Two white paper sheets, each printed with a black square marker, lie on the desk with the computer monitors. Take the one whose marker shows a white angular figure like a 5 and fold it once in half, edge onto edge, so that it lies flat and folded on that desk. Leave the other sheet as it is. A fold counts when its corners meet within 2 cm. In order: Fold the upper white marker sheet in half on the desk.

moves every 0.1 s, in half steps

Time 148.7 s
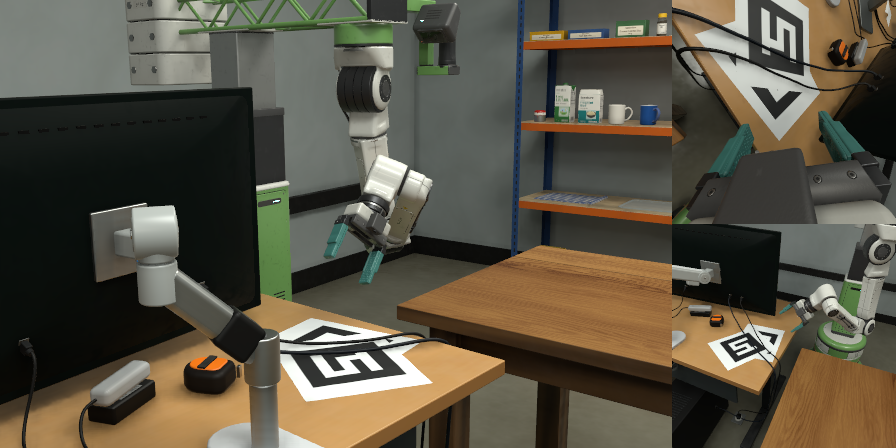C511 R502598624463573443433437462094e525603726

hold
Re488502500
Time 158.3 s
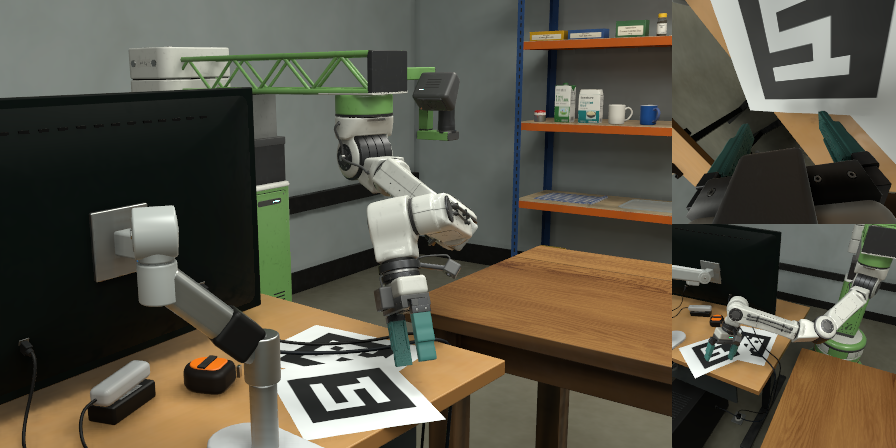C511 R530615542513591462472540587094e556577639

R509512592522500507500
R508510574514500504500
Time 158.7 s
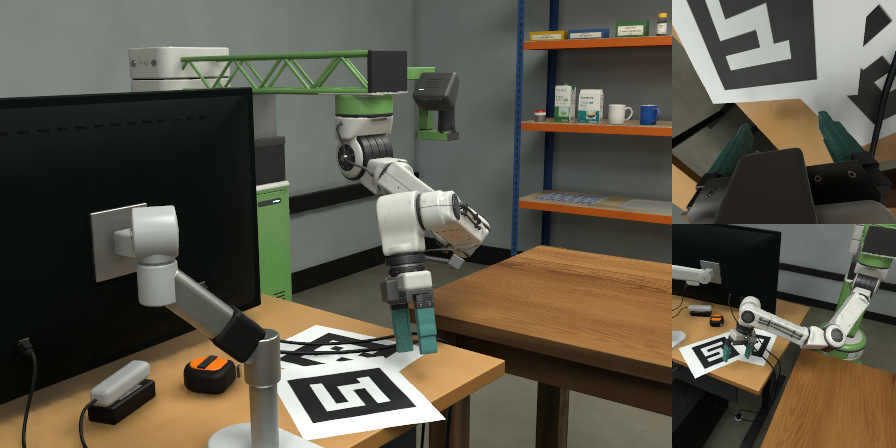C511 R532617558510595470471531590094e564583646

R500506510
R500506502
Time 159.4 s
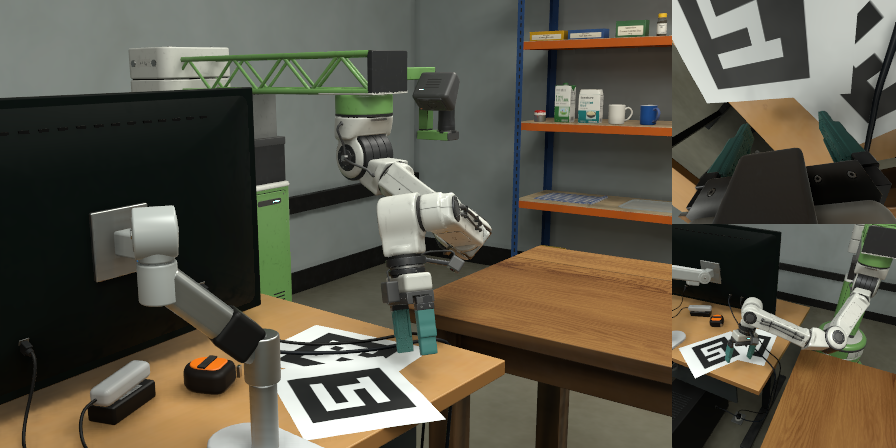C511 R532618559510595471471531591094e564584647

R502520494
R502522496
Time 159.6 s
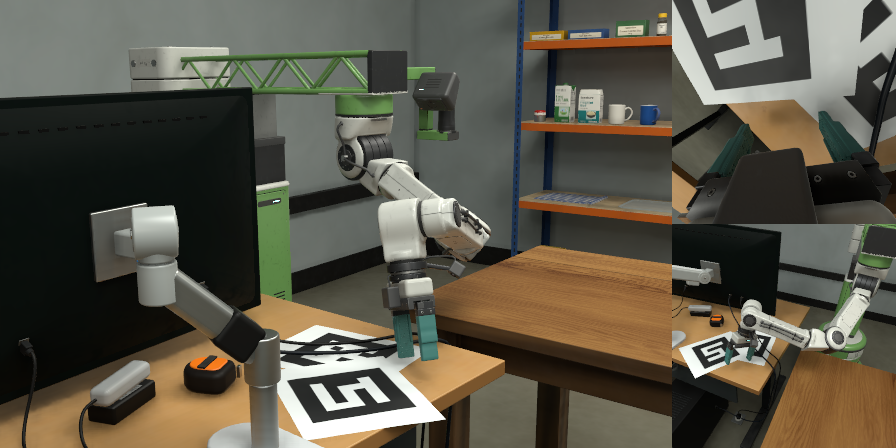C511 R532620558510595471471531591094e564585647

R500514500
R498508512
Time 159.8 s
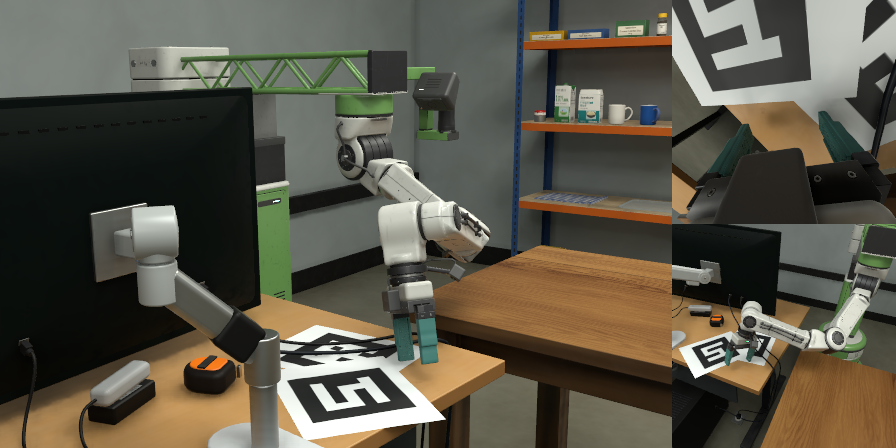C511 R532621559510595471471531591094e563586647

R493504524
R489504538
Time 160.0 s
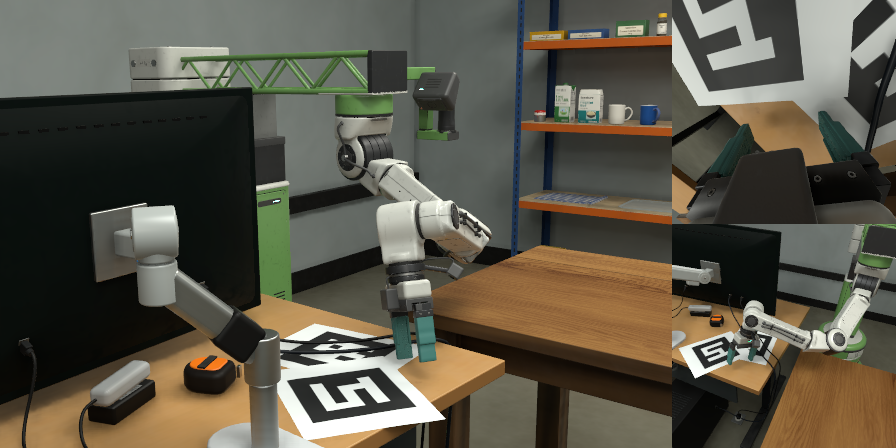C511 R531621562510595471470531591094e564587648

R487504546
R489504544
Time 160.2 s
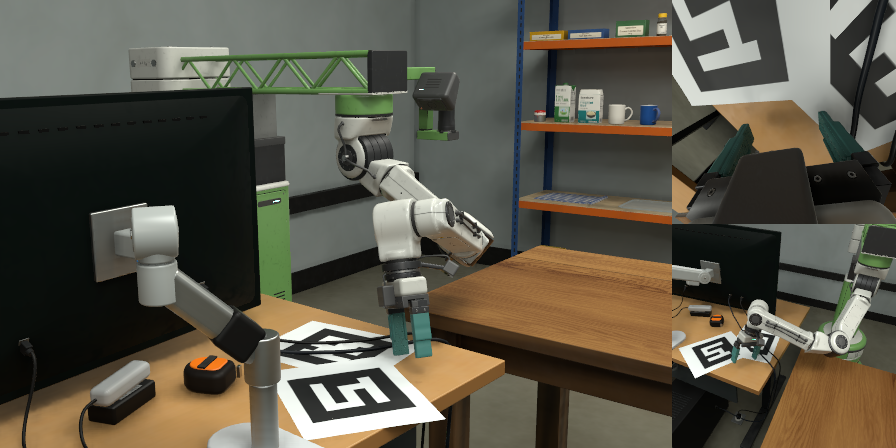C511 R530621567510595471470531590093e566589651

R489502534
R493494520
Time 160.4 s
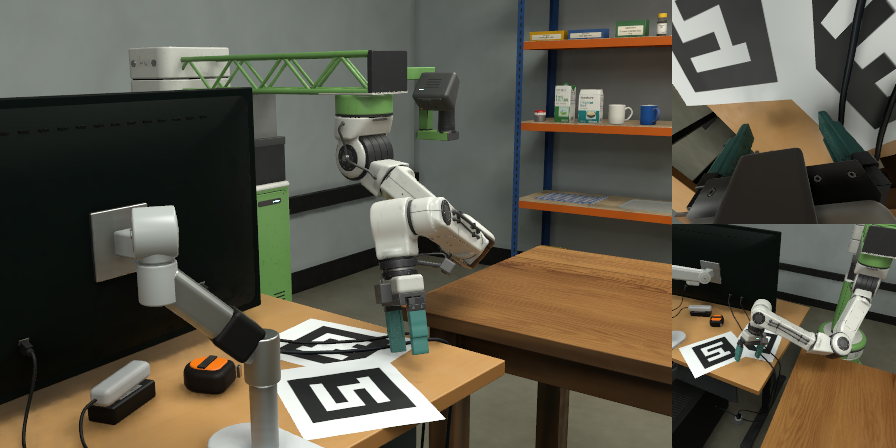C511 R529621570510595471470531591094e567590652

R494484504
R484476484
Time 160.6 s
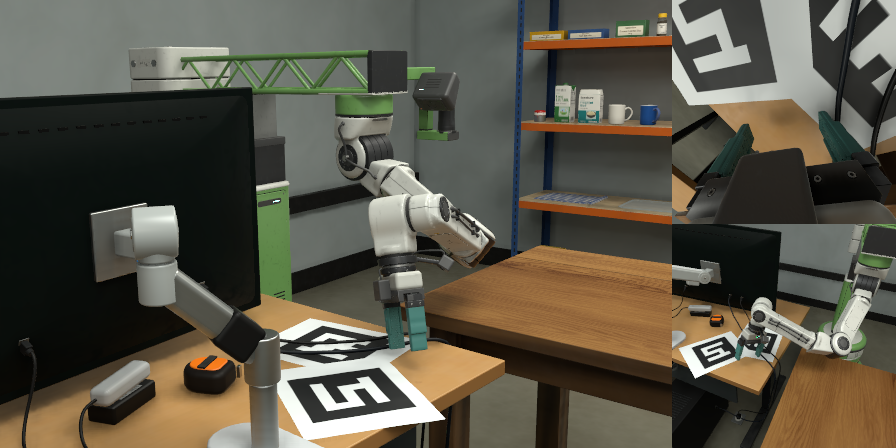C511 R528619569510595471470531590094e567590652

R469476463e475466463
R454482447
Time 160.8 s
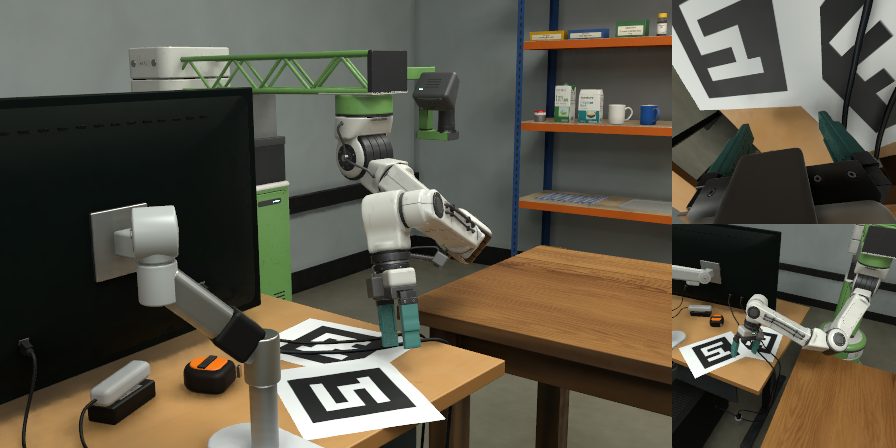C511 R524617565510595471471530591094e564587649

R446490434
R442496430
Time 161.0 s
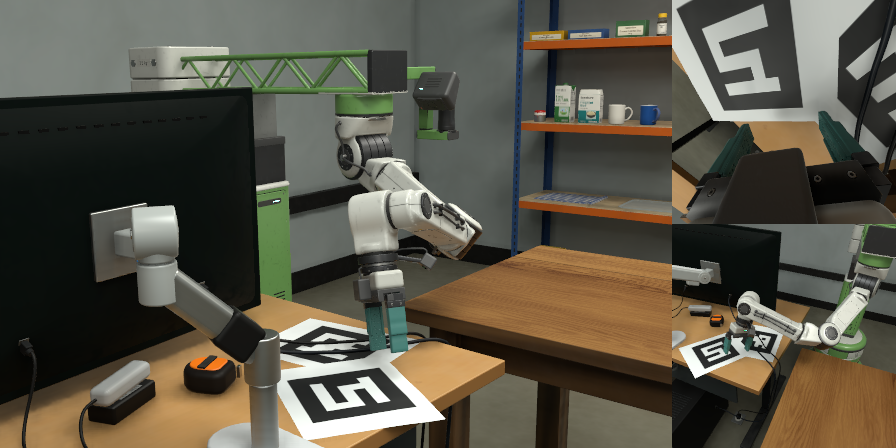C511 R518616557510595471470530591094e558583643

R442498430
R442500430
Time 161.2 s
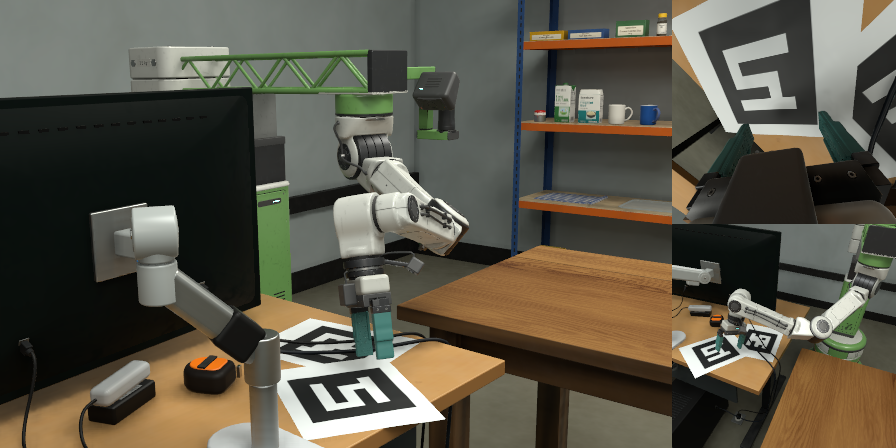C511 R512616550510595472471530591094e551579637

R442504432
R452510443
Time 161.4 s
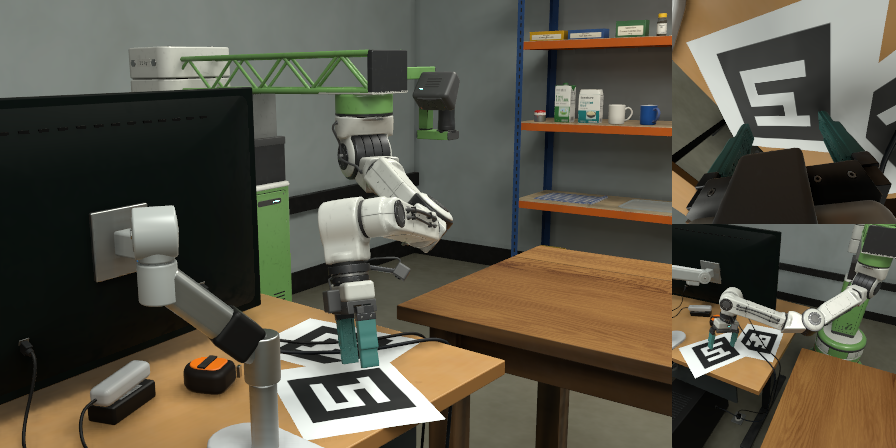C511 R506617543510595472471530591094e542575633

R463514457
R481518475
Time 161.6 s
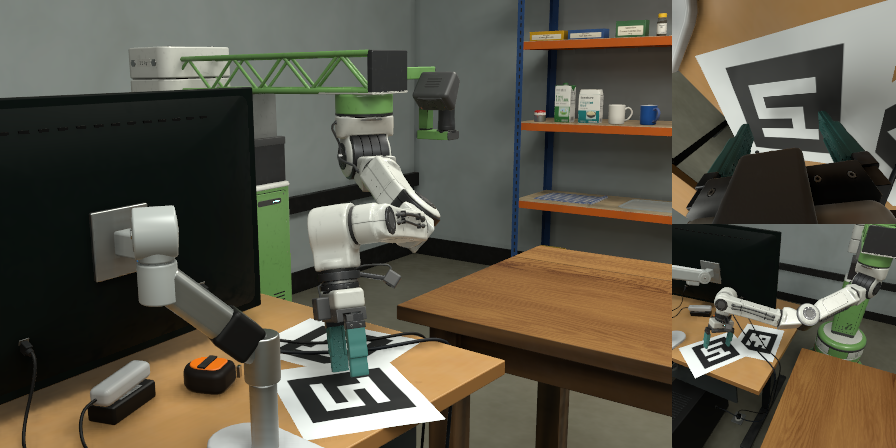C511 R502619539510595472471530591094e535573630

R494518492
R502516500
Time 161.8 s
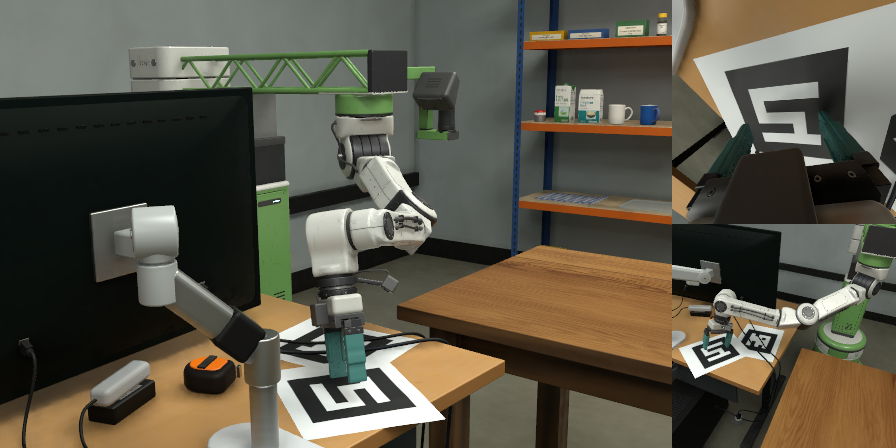C511 R502621539510595471471530591094e533573630

R498512500500500500500
R490510506510500504500
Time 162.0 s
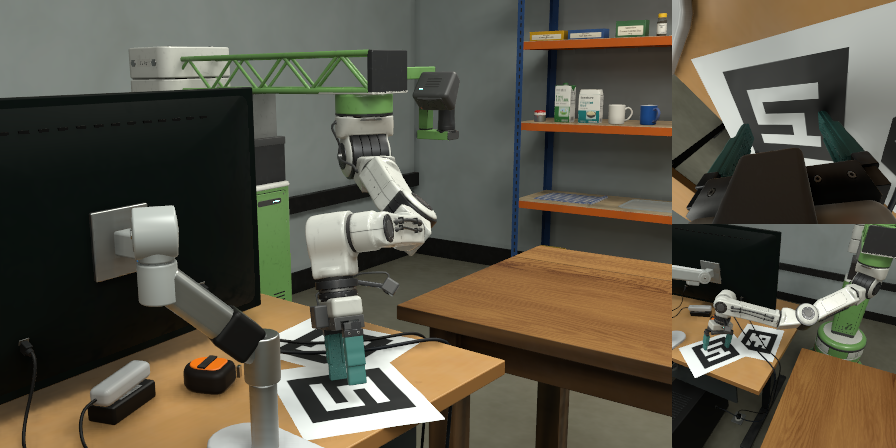C511 R502621539509596472471529591094e533573630

R480514513520500507500
R469518523526500509500
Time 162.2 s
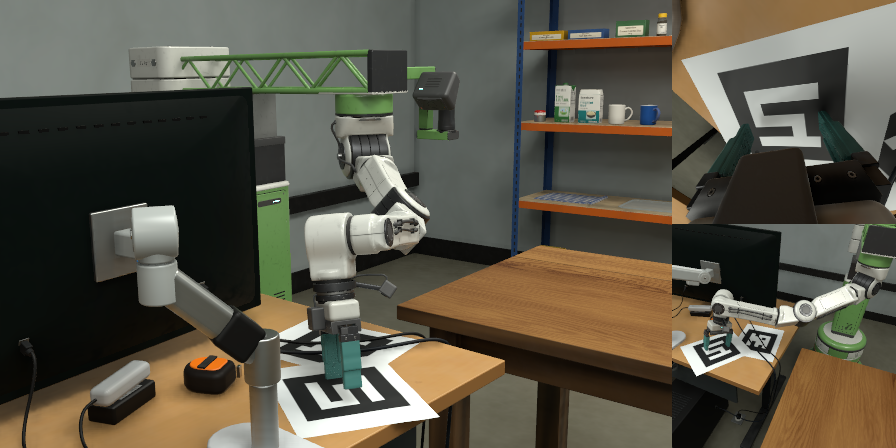C511 R499623541506598481470521593094e529571629

R459518529530500511500
R461518527528500509500
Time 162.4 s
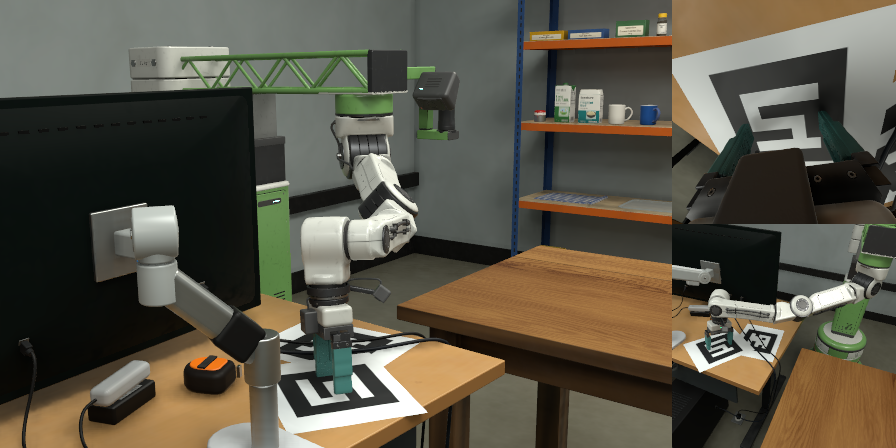C511 R495624544503600492469509595094e523568627

R467516523522500507500
R482510515514498504500
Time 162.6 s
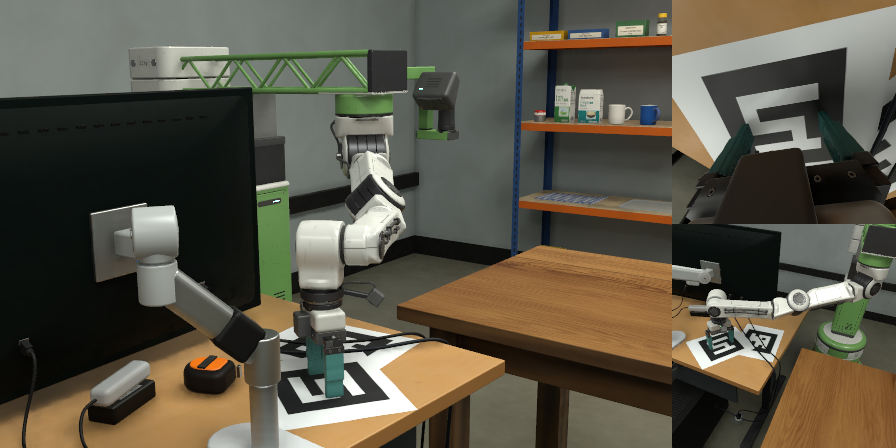C511 R492625546500600499469501595094e517565626

hold
R498504502
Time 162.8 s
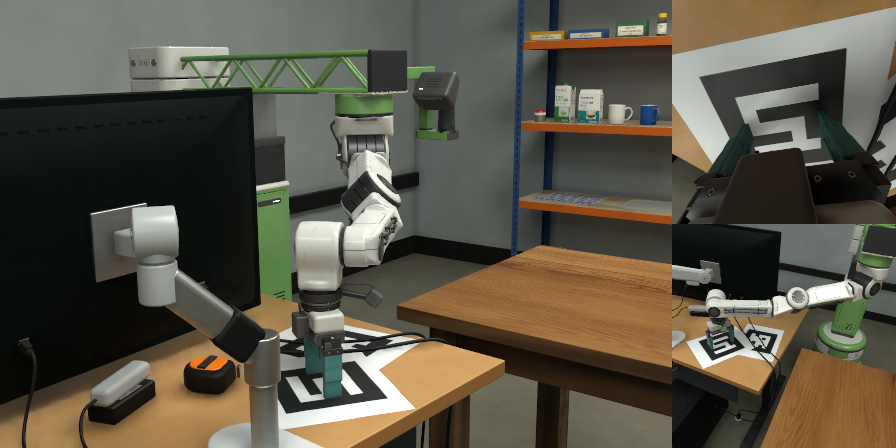C511 R492626546500600500468500595094e515563626

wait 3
R500504500500500500490
R500504500500500500490
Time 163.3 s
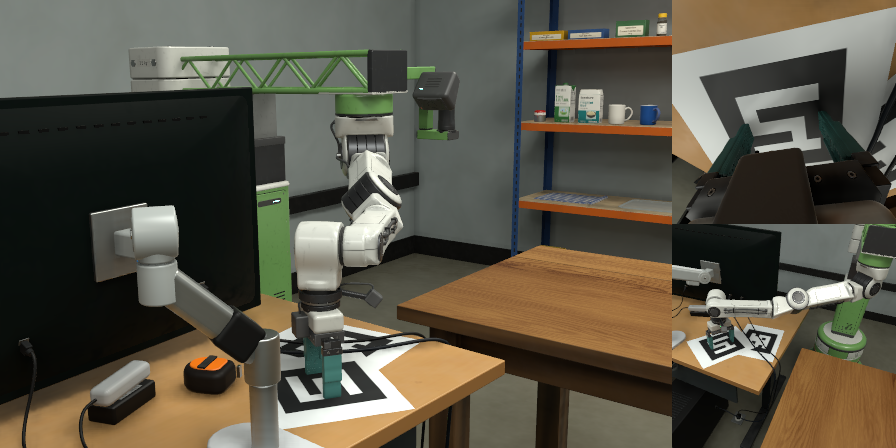C511 R492626546500600500469500595094e515563626

R500504500500500500490
hold
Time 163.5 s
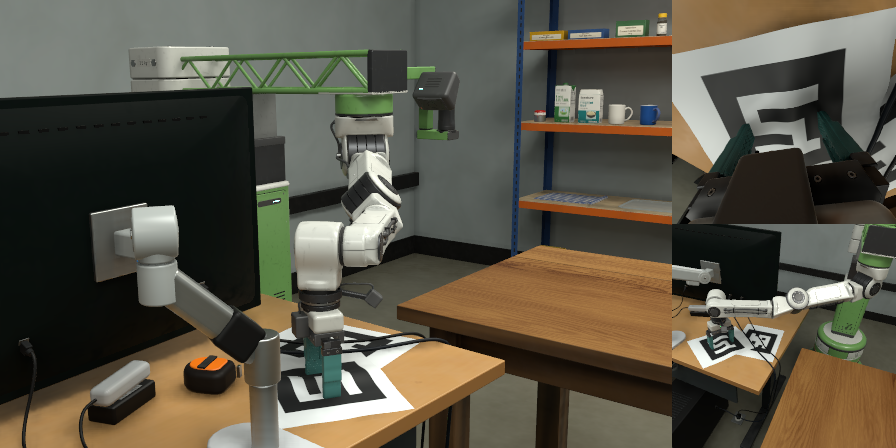C511 R492626546500600500469500595087e515563626

R500504502500500500490
R500504502500500500490
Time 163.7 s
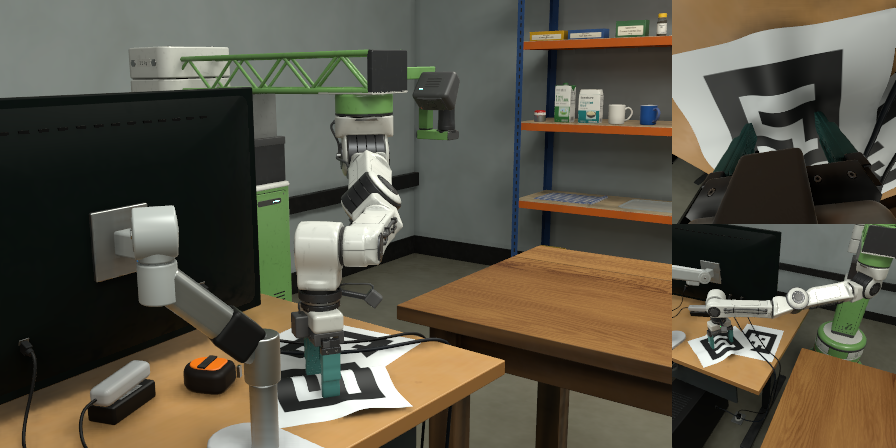C511 R492626546500600500469500595084e515564626

R502504500500500500490
R502504500500500500490
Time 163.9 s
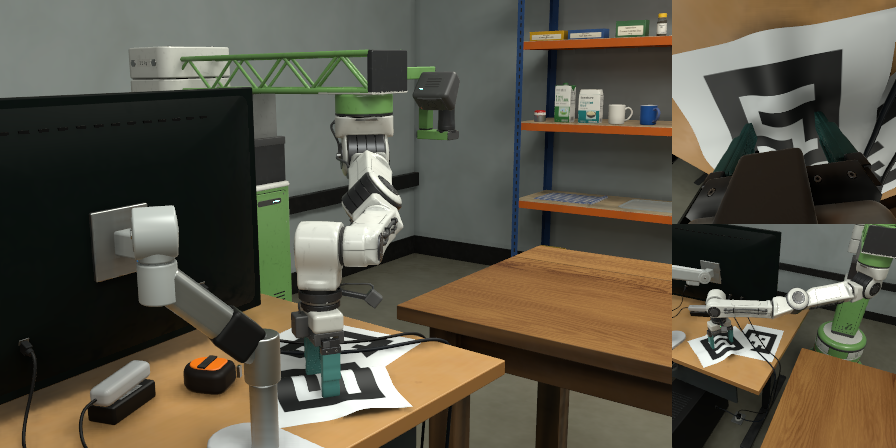C511 R492626546500600500469500595083e515563626

hold
R500504502500500500490
